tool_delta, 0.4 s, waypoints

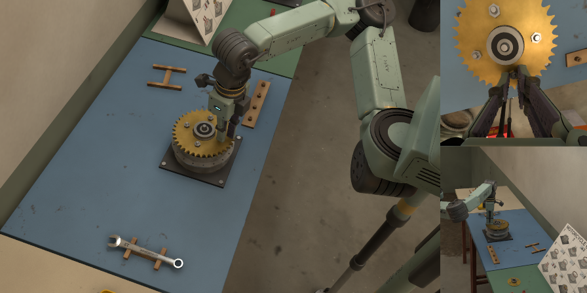R 73 793 662, 0 100 0, 58 0 82, 13. Base. Camera 903, 6 79 61, 100 -8 0

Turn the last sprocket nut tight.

R500498500500500557515 B500500500
